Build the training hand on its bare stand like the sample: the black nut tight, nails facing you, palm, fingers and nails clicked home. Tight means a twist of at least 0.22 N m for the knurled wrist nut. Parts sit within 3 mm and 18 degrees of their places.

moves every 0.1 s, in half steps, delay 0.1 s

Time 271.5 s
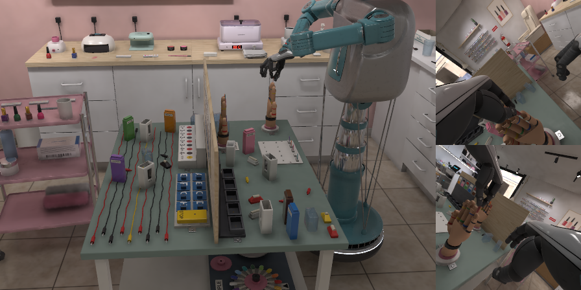C527 R568679794474589463418459461058t515510624i521583625m504583625e632614879 L567666757483599497597517514000t515458624i518447626m506455562e584611691

hold
L503502500
L503504500499500504500
L506506502499502507500
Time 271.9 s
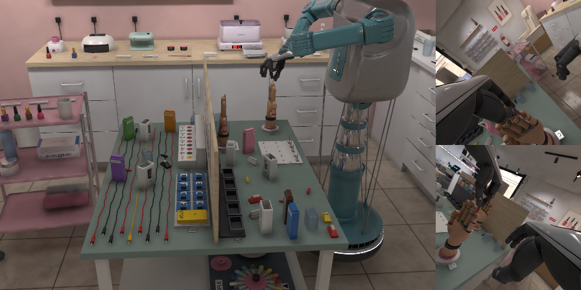C527 R568679794474589463418459461058t515510624i521583625m504583625e632614879 L567666756483598497597517514000t516458624i518447626m506455562e584611691

L506506505498502511500
L506508505498502511500
L503510503
L499512501499500504500
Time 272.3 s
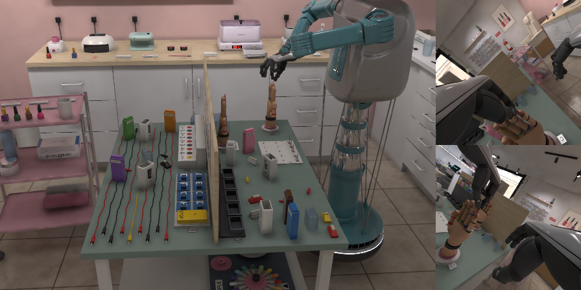C527 R568679794474589463418459461058t515510624i521583625m504583625e632615879 L568668757476597496596525513000t516458624i518447626m506455562e585613693

L496512499
L497512500
L497512500500500497500
L497510500e499496499
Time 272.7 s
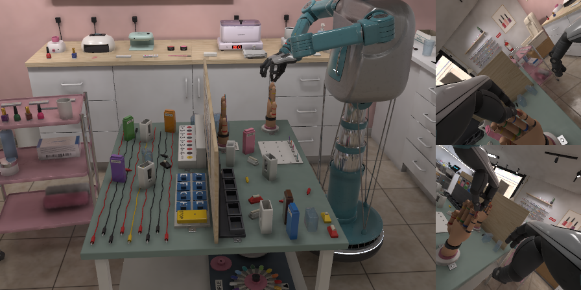C527 R568679794474589463418459461058t515510624i521583625m504583625e632615879 L568670757475597496596526513000t516458624i518447626m506455562e585614694

L497508500500500494500
L497506500499500492500
L499504499501500490500
L499502499
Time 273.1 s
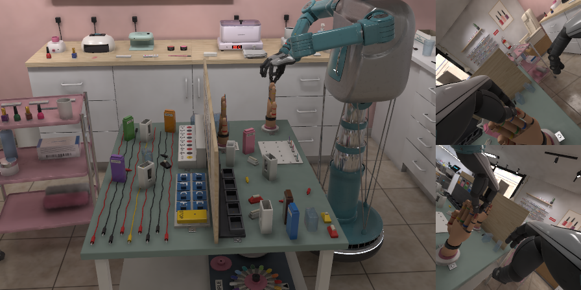C527 R568679794474589463418459461058t515510624i521583625m504583625e632615879 L567672757479598495597521513000t516458624i518447626m506455562e585614694

L500502500500500497500
hold
hold
hold
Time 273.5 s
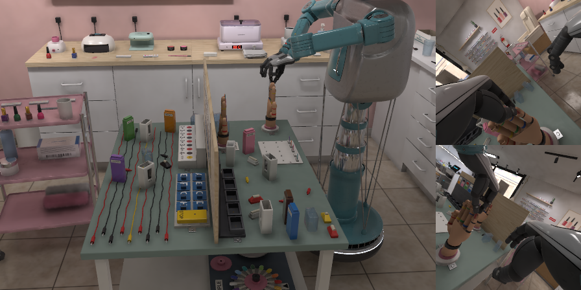C527 R568679794474589463418459461058t515510624i521583625m504583625e632615879 L567672757481598496597519513000t516458624i518447626m506455562e585614693

Lt504486495i502516493
L500502500t505478490i504524488m500500501
L500504500t505476489i503527486
L500508500
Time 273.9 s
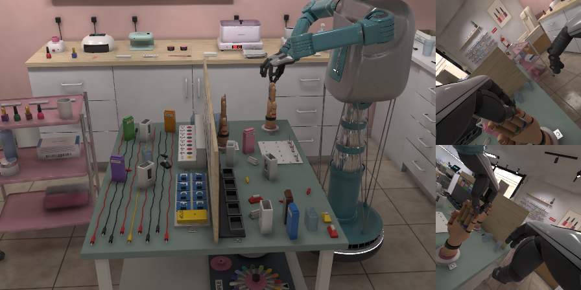C527 R568679794474589463418459461058t515510624i521583625m504583625e632615879 L567672757481598496597519513000t516458624i518447625m506455563e585614693

L501512499i505526487
L501514499m500500499
L503518497
L501520496
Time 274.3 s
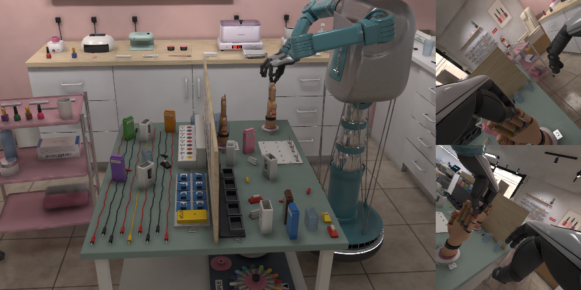C527 R568679794474589463418459461058t515510624i521583625m504583625e632615879 L567672757481598496597520513000t516458624i516447625m506455563e585614693

L501520496
Lt502476488
hold
hold
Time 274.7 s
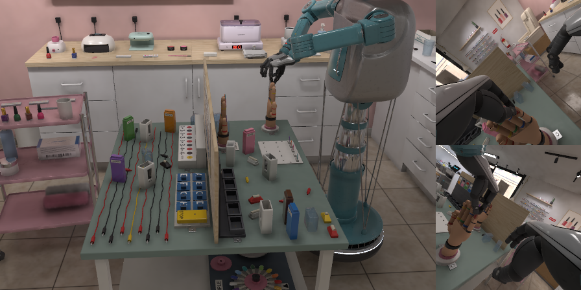C527 R568679794474589463418459461058t515510624i521583625m504583625e632615879 L567673757480598496597520513000t515457623i516447626m506455563e585615693

L500512497t502488495i503514494
L497504497t501500500i500501500
L497504497t501501501i499500500
L499502499t500502500i499499499
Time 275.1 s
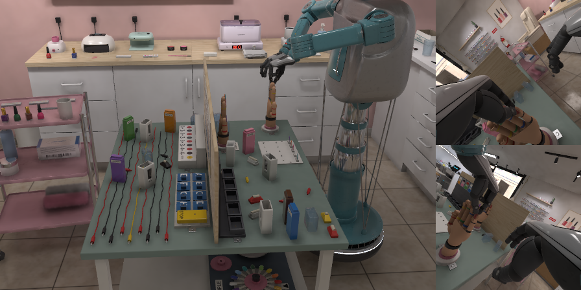C527 R568679794474589463418459461058t515510624i521583625m504583625e632615879 L567673757481598496597519513000t515458623i517445626m506455562e585615693

L500486500t500502500i500499499
L500468494t500503499i500498499
L504456474501500499500t500507500i499494500m500501504e494470473
L510454453t500506501i499495500
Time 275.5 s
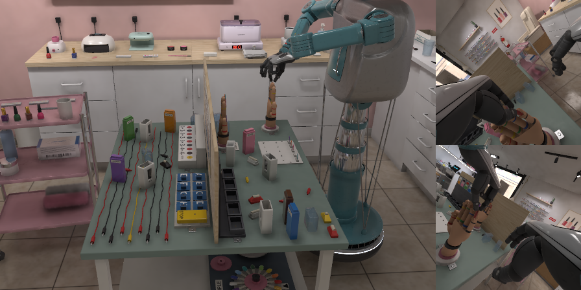C527 R568679794474589463418459461058t515510624i521583625m504583625e632614879 L567667755482598496597519513000t515462623i516442625m506456563e584611690

L515464425500502497500t500505501m500501507
L518482407501502496500m500500505
L519502397501502493500m500500503e516486394
L521518398501502493500m500500502e525490394
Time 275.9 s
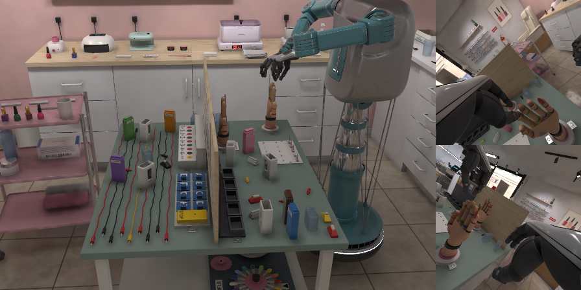C527 R568679794474589463418459461058t515510624i521583625m504583625e632614879 L571663740484599497598517512004t515467624i515439625m506456570e585608677

L521538404501504493500m500500502e535502400
L520556411499504492500m500500502e542514407
L516570421499502492500t500501500m500500502e545522419
L515578428501502493500m500500502e545524431
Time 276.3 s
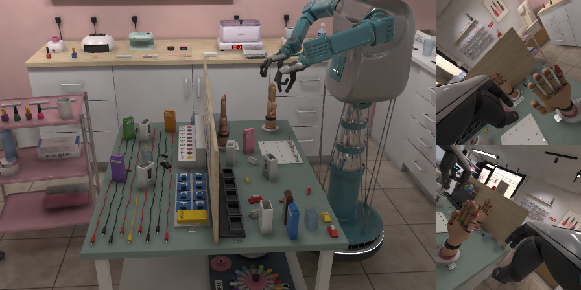C527 R568679794474589463418459461058t515510624i521583625m504583625e632614879 L575672720489599498599511509005t515467624i515439625m506457572e591608656

L514584433501504493500m500500502e548524436
L514584433501504490500e549520442
L514582433501502490500e549518447
L514584433501502493500
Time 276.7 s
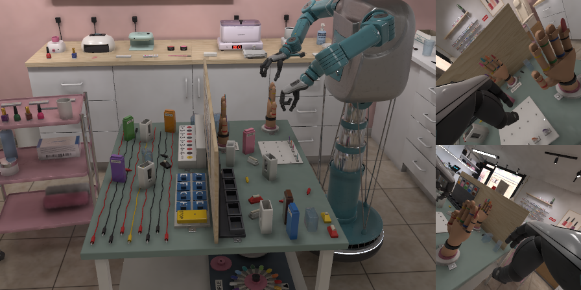C527 R568679794474589463418459461058t515510624i521583625m504583625e632614879 L578689706495600499600505507005t515468624i515439625m506457574e601613642

L514582433501502496500e561530452
L514582433500502494500e557530460
L513574440500502494500e549524469
L511562448501502496500e545522476
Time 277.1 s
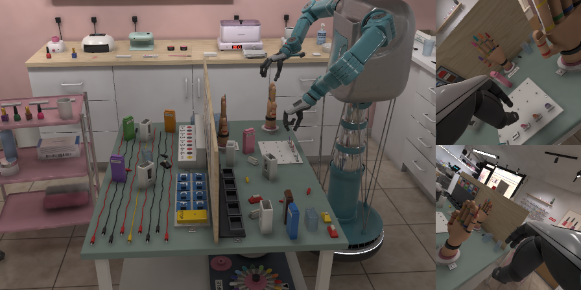C527 R568679794474589463418459461058t515510624i521583625m504583625e632614879 L581708691500600499600500505005t515468624i515439625m506457574e615620632

L509548460
L507536471
L503518484
L501506496
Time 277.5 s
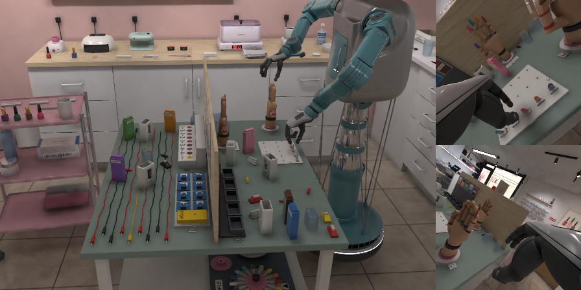C527 R568679794474589463418459461058t515510624i521583625m504583625e632614879 L583715685501600500600499505005t515468624i515439625m506457574e620622629

hold
hold
hold
L499506513
L497514524
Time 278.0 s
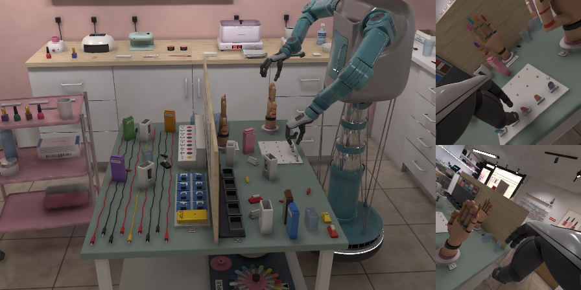C527 R568679794474589463418459461058t515510624i521583625m504583625e632614879 L583716685501600500600499505005t515468624i515439625m506457574e620622629

L499518523
L499518513501500501500
L500512503
hold
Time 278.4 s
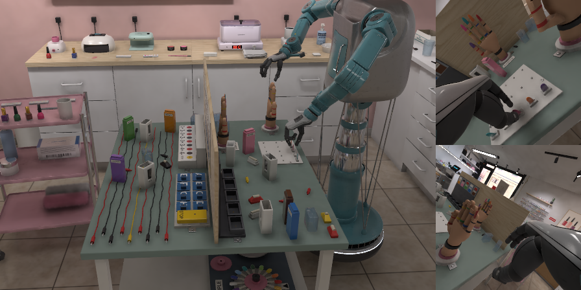C527 R568679794474589463418459461058t515510624i521583625m504583625e632614879 L583719688500600500600500505005t515468624i515439625m506457574e618626632

hold
Lt500498500i500502500
Lt500496500i500504500
Lt500496500i500504500
Lt500496500i500505500
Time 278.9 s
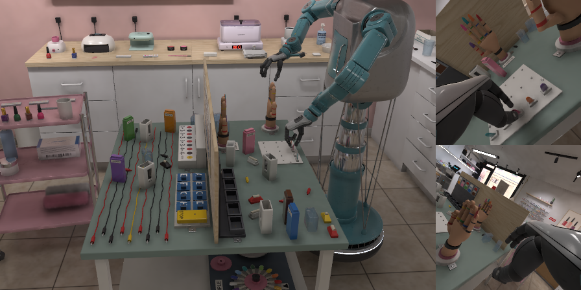C527 R568679794474589463418459461058t515510624i521583625m504583625e632614879 L583719688500600500600500505002t515465624i516441625m506457574e618626632

Lt500496500i500505500
Lt500496500i500505500
Lt500496500i501505500
Li500503500
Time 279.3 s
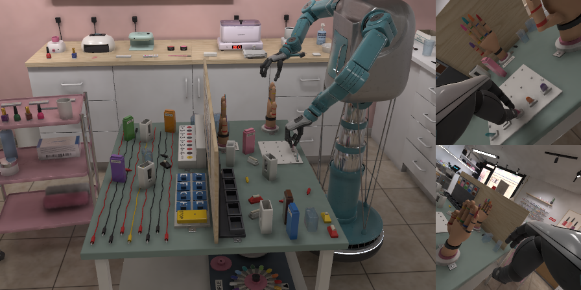C527 R568679794474589463418459461058t515510624i521583625m504583625e632614879 L583719688500600500600500505000t515461624i516446626m506457574e618626632

Lt501496499i501505498
Lt501491497i502510496m500500497
L500498500t501487495i502512495
L500484503i502510495m500500497
